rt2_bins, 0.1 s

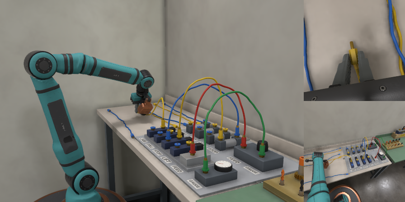R 336 316 40, -21 41 -89, 89 45 0, 15. Camera 444 -1340 453, -2 98 -21, 100 1 -2

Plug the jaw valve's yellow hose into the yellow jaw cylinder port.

0 143 116 134 113 124 126 255
